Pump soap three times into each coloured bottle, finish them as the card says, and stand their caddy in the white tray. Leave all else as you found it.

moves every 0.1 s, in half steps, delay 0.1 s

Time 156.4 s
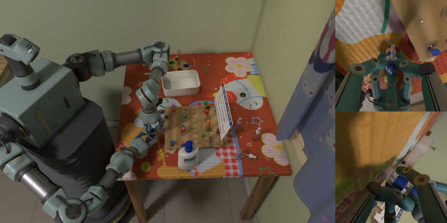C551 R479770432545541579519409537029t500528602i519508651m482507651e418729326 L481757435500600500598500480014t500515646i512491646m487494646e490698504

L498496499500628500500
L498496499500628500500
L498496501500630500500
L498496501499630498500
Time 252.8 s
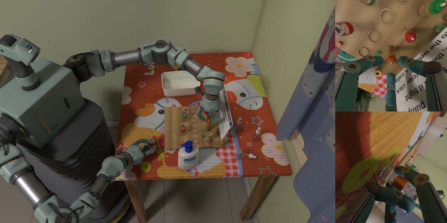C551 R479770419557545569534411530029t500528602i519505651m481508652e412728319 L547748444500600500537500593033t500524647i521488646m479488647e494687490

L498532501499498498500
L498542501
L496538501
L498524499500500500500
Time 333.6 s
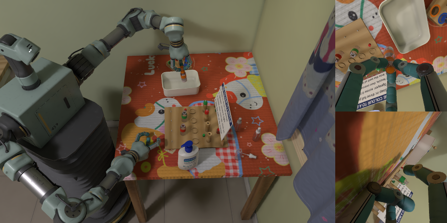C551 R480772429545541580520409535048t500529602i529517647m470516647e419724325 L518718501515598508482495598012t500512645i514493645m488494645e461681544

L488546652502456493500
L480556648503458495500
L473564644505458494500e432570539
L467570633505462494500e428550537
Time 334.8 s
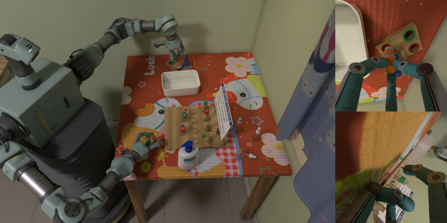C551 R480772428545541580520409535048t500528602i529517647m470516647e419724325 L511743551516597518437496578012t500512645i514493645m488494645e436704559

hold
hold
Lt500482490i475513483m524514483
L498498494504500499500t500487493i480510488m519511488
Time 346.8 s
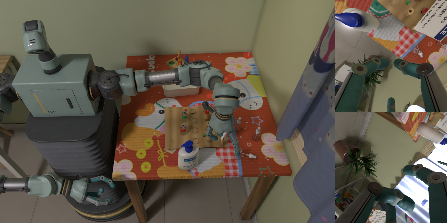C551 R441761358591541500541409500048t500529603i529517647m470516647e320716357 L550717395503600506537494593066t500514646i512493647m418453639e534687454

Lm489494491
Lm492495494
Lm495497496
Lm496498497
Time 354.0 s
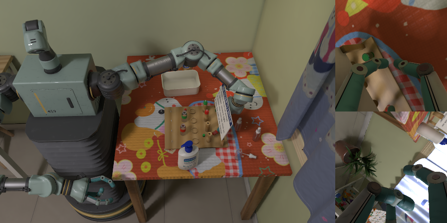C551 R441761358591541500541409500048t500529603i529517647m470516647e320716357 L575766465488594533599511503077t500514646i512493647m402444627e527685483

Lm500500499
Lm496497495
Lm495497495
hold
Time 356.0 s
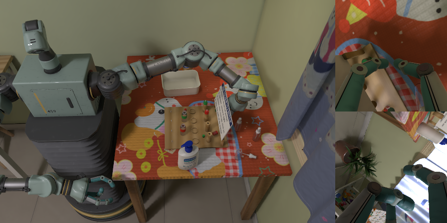C551 R441761358591541500541409500048t500529603i529517647m470516647e320716357 L579763467489594533599511503078t500514646i512493647m402444626e527685481

hold
hold
hold
hold
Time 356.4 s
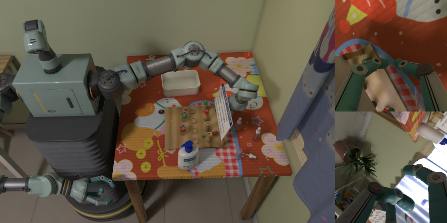C551 R441761358591541500541409500048t500529603i529517647m470516647e320716357 L579763468489594533599511503078t500514646i512493647m402444626e527685481

hold
L504482507
L512466511e501496496
L517444516
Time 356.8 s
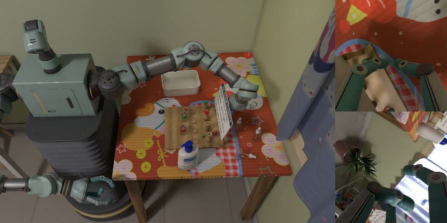C551 R441761358591541500541409500048t500529603i529517647m470516647e320716357 L579763468489594533599511503078t500514646i512493647m402444626e527684481

L518426518
L517400520
L518382524502502499500
L527392536505508503500
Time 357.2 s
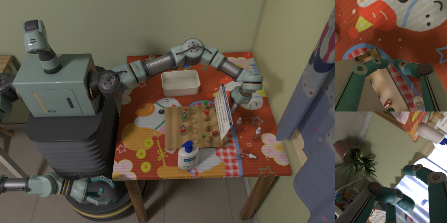C551 R441761358591541500541409500048t500529603i529517647m470516647e320716357 L583752470489594533599511503078t500514646i512493647m402444626e527680480

L537420545510518505500
L539460545521534513500
L532494536531550518500
L523522527534562523500
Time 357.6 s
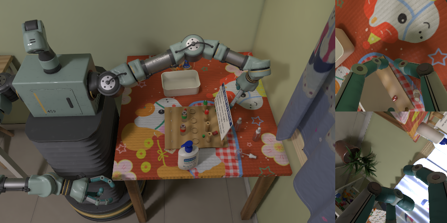C551 R441761358591541500541409500048t500529603i529517647m470516647e320716357 L589737478490590541598515491078t500514646i512493647m402444626e528673472

L517540520535566525500e514528469
L511548515528564525500
L508550512524556524500
L503546510515538516500
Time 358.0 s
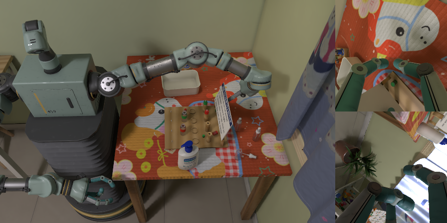C551 R441762358591541500541409500048t500529603i529517647m470516647e320716357 L592742481495581559588531464078t500514646i512493647m402444626e530676468

L502542506
L499528502
hold
hold
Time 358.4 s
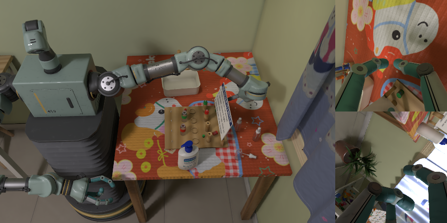C551 R441761358591541500541409500048t500529603i529517647m470516647e320716357 L593750482500576565578540452078t500514646i512493647m402444626e531680467

hold
hold
L499514504
L502534506
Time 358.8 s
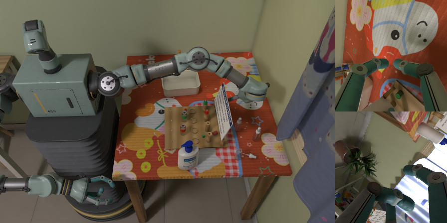C551 R441761358591541500541409500048t500529603i529517647m470516647e320716357 L593750482500576565578540452078t500514646i512493647m402444626e531680467

L502554506
L499560504
L498558501
L496550501
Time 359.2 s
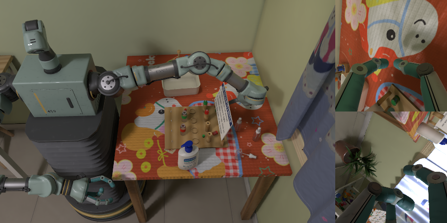C551 R441762358591541500541409500048t500529603i529517647m470516647e320716357 L594758483500576565578540452078t500514646i512493647m402444626e532684465

L496540501
L495528504
L492518507
L485510511
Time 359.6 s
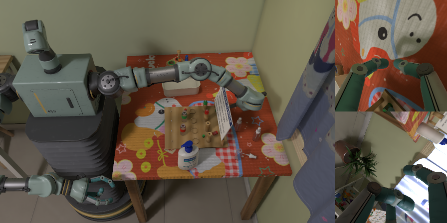C551 R441761358591541500541409500048t500529603i529517647m470516647e320716357 L593766483500576565578540452078t500514646i512493647m402444626e533689462

L481504512e496500522
L477498513e497494524
L477496513
L479496515
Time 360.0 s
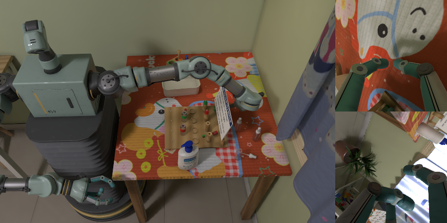C551 R441762358591541500541409500048t500529603i529517647m470516647e320716357 L591768485500576565578540452078t500514646i512493647m402444626e532688465

L485496511
hold
hold
Lm502500501
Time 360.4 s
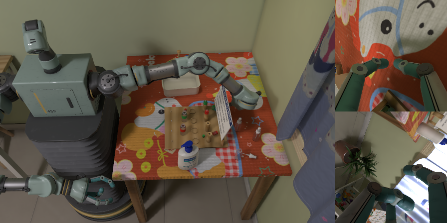C551 R441761358591541500541409500048t500529603i529517647m470516647e320716357 L588768486500576564578540452078t500514646i512493647m402444626e531686468

Lm502499501
Lm503499502
Lm502498501
hold
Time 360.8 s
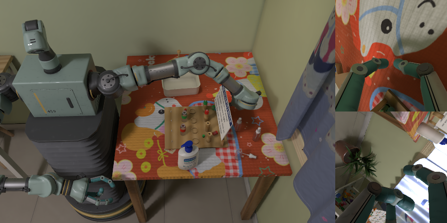C551 R441762358591541500541409500048t500529603i529517647m470516647e320716357 L588768486500576564578540453077t500514646i512493647m403443627e531686468

Lm500500499
Lm499501499
L495498504m498501499
L493498511
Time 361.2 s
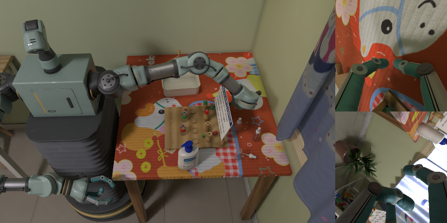C551 R441761358591541500541409500048t500529603i529517647m470516647e320716357 L588768486500576565578540452076t500514646i512493647m405444628e531686468

L490498514
L487496512
L484496509
L484496509
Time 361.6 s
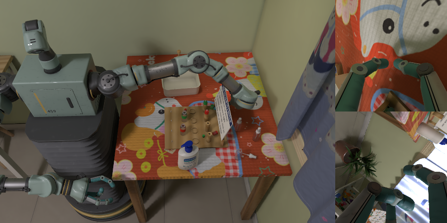C551 R441761358591541500541409500048t500529603i529517647m470516647e320716357 L587768488500576565578540452078t500514646i512493647m402443627e531685470

L484496509
L484496509
hold
hold
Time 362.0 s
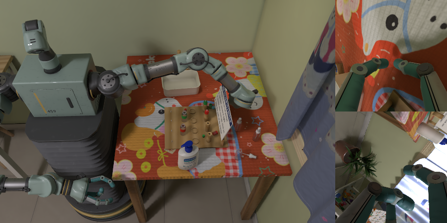C551 R441761358591541500541409500048t500529603i529517647m470516647e320716357 L585768489500576565578540452077t500514646i512493647m402443627e530683472

hold
hold
hold
L505490496
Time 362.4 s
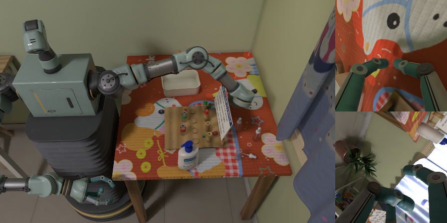C551 R441761358591541500541409500048t500529603i529517647m470516647e320716357 L584768489500576565578540452077t500514646i512493647m402443627e530683473

L512482490
L523478485
L526478484
L528482483
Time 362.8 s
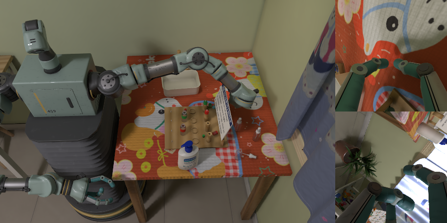C551 R441761358591541500541409500048t500529603i529517647m470516647e320716357 L587766488500576565578540452077t500514646i512493647m402443627e531684470

L525486486
L517490493
hold
hold
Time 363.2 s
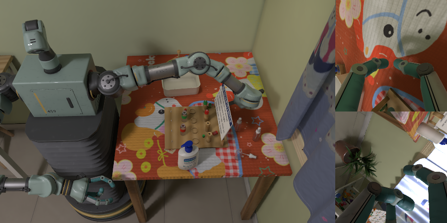C551 R441761358591541500541409500048t500529603i529517647m470516647e320716357 L591764485500576564578540452077t500514646i512493647m402443627e532685466

L498496501
hold
hold
Lt500482492i506497499m508505508
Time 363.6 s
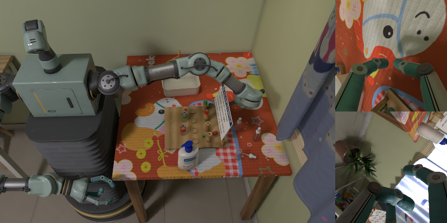C551 R441761358591541500541409500048t500529603i529517647m470516647e320716357 L591764485500576564578540452077t500514646i512493647m402443627e532685466

Lt500477484m513507511
Lt500477484i507496500m513507512
Lt500480481i508495501m513508510
Lt500484482m514508509
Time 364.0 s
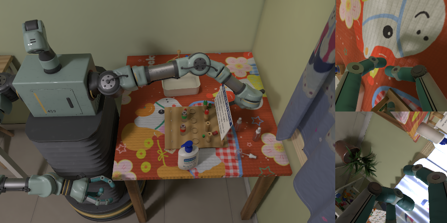C551 R441761358591541500541409500048t500529603i529517647m470516647e320716357 L591764485500576565578540452069t500493633i517490646m412449636e532685466

Lt500486482m514508508
Lt500489484i502499500m515508507
Lt500494486m515509507
Lt500498494m515509505
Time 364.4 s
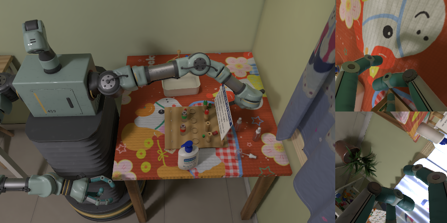C551 R441761358591541500541409500048t500529603i529517647m470516647e320716357 L591764485500576565578540452074t500474613i523487647m428458646e532685466

Lt500501498m515509505
Lt500501498m515509503
Lm515509502
Lt500500497m515509502
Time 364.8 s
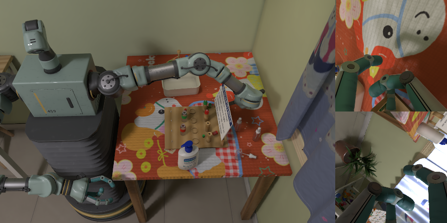C551 R441761358591541500541409500048t500529603i529517647m470516647e320716357 L591764485500576565578540452062t500473606i523487647m445468652e532685466

Lt500500496m515509500
Lt500500496m502501499
Lm510505499
Lm509505498
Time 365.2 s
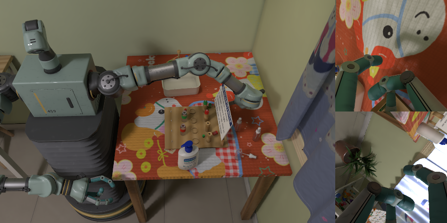C551 R441761358591541500541409500048t500529603i529517647m470516647e320716357 L591764485500576565578540452050t500473601i523487647m461478653e532685466

hold
Lm507504498
Lt500500501m505503498
Lm505503498
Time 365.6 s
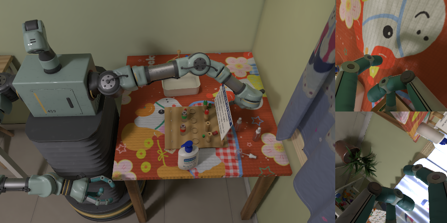C551 R441761358591541500541409500048t500529603i529517647m470516647e320716357 L591764485500576565578540452043t500473599i523487647m470483651e532685466

Lt500499502m505503497
Lt500499502m504503497
Lt500499502m503502498
hold
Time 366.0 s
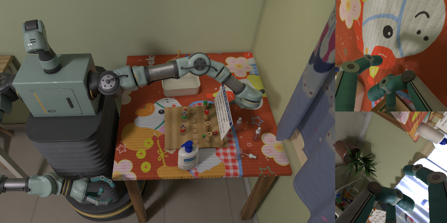C551 R441761358591541500541409500048t500529603i529517647m470516647e320716357 L591764485500576565578540452039t500472602i523487647m476486647e532685466

hold
L496478499495510506500
L490456495493520511500
L483420491489538520500
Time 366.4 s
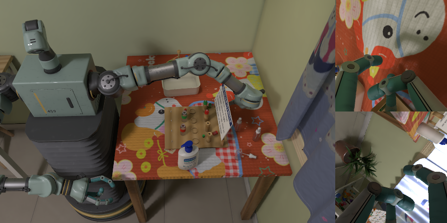C551 R441762358591541500541409500048t500529603i529517647m470516647e320716357 L591763485500577564577541451039t500471602i523487647m477487647e532685467

L476392482487552525500e466418560
L472368477485560527500
L470356471485564526500
L465356467487568525500
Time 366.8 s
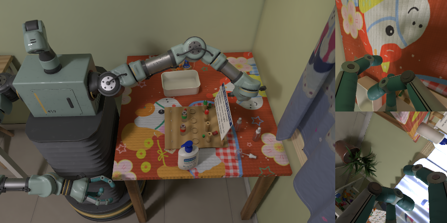C551 R441761358591541500541409500048t500529603i529517647m470516647e320716357 L588745481507582556552545427039t500471602i523487647m477487647e524667479

L461362460489572524500e443404538
L456382457490576524500e444420536
L453406454492578523500e446436535
L446438447496580520500e452454535
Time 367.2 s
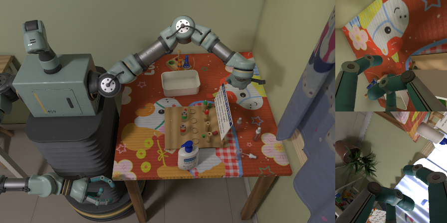C551 R441761358591540500540409500048t500529603i529517647m470516647e320716357 L583725475516587547516545412038t500471602i523487647m477487647e516654484

L437462436497580518500e459468536
L424482421498582515500
L413492407500582513500
L410506404503582510500
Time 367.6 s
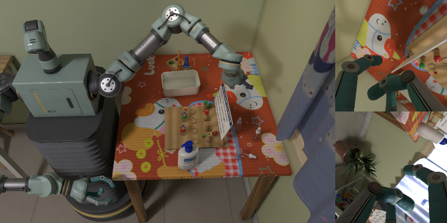C551 R441761358591541500541409500048t500529603i529517647m470516647e320716357 L573717464526590535469542415039t500471602i523487647m477487647e508647490

L412520410504582507500
L421550419507582504500e505518511
L430578429509580502500
L440600439510580499500
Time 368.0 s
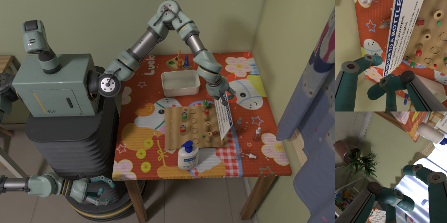C551 R441762358591541500541409500048t500529603i529517647m470516647e320716357 L558722446538590521428543446038t500471602i523487647m477487647e506648493

L449610449511574497500
L464612465507554496500e543550483
L483608480503530497500e547558482
L500606494500512500500
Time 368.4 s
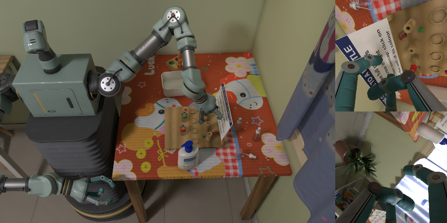C551 R441761358591541500541409500048t500529603i529517647m470516647e320716357 L550741437546588510414547480039t500471602i523487647m477487647e513655491

L507602502
L507586504
L506562505
L503534503
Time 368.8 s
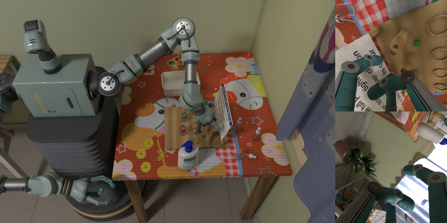C551 R441761358591541500541409500048t500529603i529517647m470516647e320716357 L552756437546589509413546483039t500471602i523487647m477487647e518662488

hold
L499502502
hold
hold
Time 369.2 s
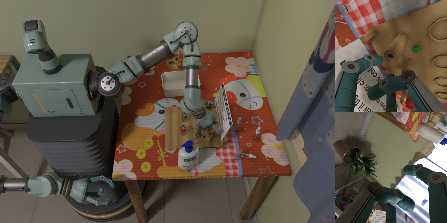C551 R441761358591541500541409500048t500529603i529517647m470516647e320716357 L552761437546589509413547483039t500471602i523487647m477487647e520665487

hold
L501512502
L504528501501498498500
L506542500e521534481
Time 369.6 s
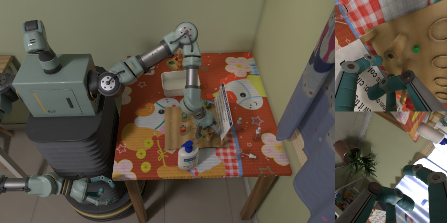C551 R441761358591541500541409500048t500529603i529517647m470516647e320716357 L552762437546588509413547483039t500471602i523487647m477487647e521666486

L506544500
L502538501
L501530504
L499518502
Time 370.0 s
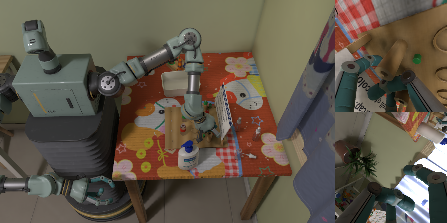C551 R441762358591541500541409500048t500529603i529517647m470516647e320716357 L554770437546588510414547482038t500471602i523487647m477487647e524671483

hold
hold
hold
hold
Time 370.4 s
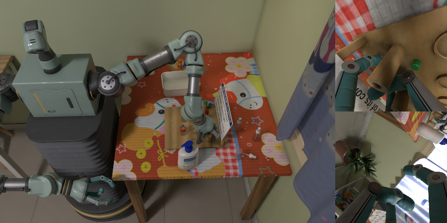C551 R441761358591541500541409500048t500529603i529517647m470516647e320716357 L554772437546588510414548482038t500471602i523487647m477487647e524672482

hold
Li493504501m507504501
hold
Li493504501m507504501
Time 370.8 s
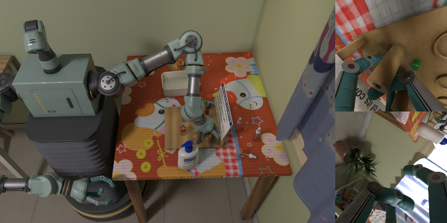C551 R441761358591541500541409500048t500529603i529517647m470516647e320716357 L554772437547588510414548482036t500471602i521488647m478487648e524672483

Li493504501m508504501
Li493504500m508505500
Li492505500m509506499
Li491506498
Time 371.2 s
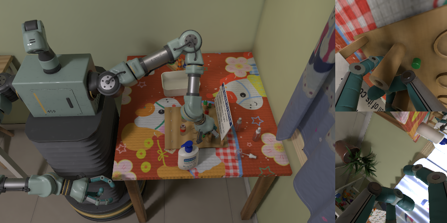C551 R441761358591540500540409500048t500529603i529517647m470516647e320716357 L554771437547588510414548482031t500471602i518490650m482489650e524671483

Li492505498m505505498
Li493504498m503505499
hold
hold
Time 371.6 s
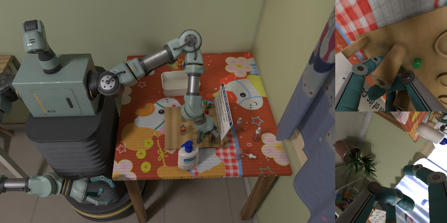C551 R441761358591541500541409500048t500529603i529517647m470516647e320716357 L554771436547588509414548482028t500471602i516491650m484491650e524671483

L495494504
L495482504
L492464502
L490446501500498500500i495501499m506503498
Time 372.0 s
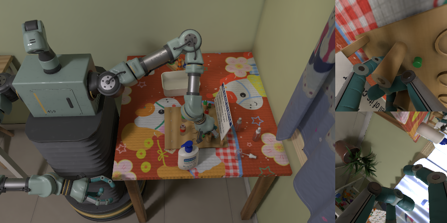C551 R441762358591541500541409500048t500529603i529517647m470516647e320716357 L554770437546588509414547482026t500471602i515493650m483492651e523671483

L490432501i495501499m507502498
L488424502i494501499m508503498e475464522
L481422506i493502499e471460528
L469422514m508504498e466458531
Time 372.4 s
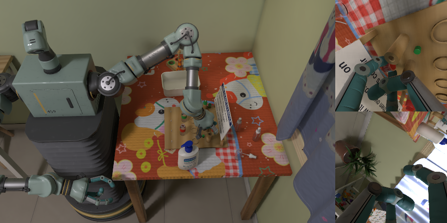C551 R441761358591540500540409500048t500529603i529517647m470516647e320716357 L552760437546588510414547482025t500471602i515494650m483494651e520665486

L453424523e458454534
L444428529
L446440529
L457452523
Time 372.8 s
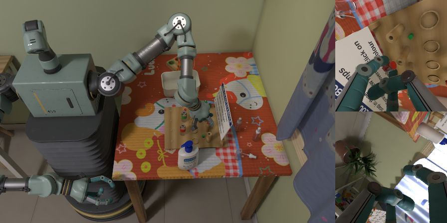C551 R441762358591541500541409500048t500529603i529517647m470516647e320716357 L544746440546588510414547482024t500471602i515495651m484496651e511655494

L473472514
L488486508
hold
hold
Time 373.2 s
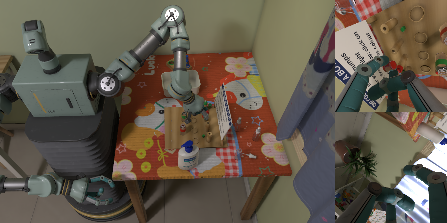C551 R441761358591541500541409500048t500529603i529517647m470516647e320716357 L540742442546588510414547482024t500471602i515495651m484496651e508653496

hold
B500500501
B501498508
B502495520
